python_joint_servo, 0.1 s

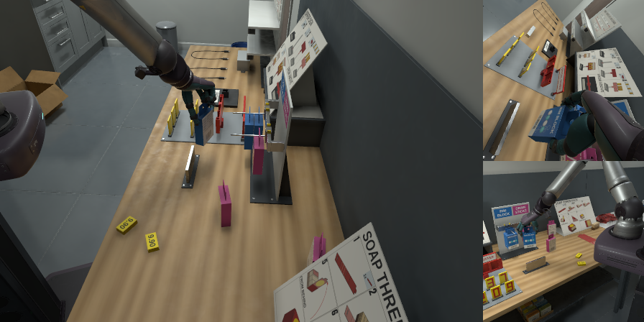R joints 24 38 33 111 38 0 -96, 565 69 219, 21 -19 -96, 66 75 -1, 65, tips 15 8 124, 24 88 126, 7 88 125, -10 43 56, -22 42 51. Torso joints 822. Camera 382 -717 702, 29 72 -63, 94 -34 4
arm.servo_j([0.428, 0.667, 0.569, 1.937, 0.664, 0.006, -1.676])
arm.gripper.move(0.065)
arm.move_thumb(0.015, 0.008, 0.124)
arm.move_index(0.024, 0.088, 0.126)
arm.move_middle(0.007, 0.088, 0.125)
arm.move_ring(-0.010, 0.043, 0.056)
arm.move_little(-0.022, 0.042, 0.051)
torso.move(0.822)

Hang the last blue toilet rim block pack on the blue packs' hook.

arm.servo_j([0.348, 0.782, 0.544, 1.788, 0.599, 0.137, -1.769])
arm.gripper.move(0.050)
arm.move_thumb(0.017, 0.031, 0.122)
arm.move_index(0.023, 0.078, 0.126)
arm.move_middle(0.006, 0.074, 0.123)
arm.move_little(-0.022, 0.042, 0.050)
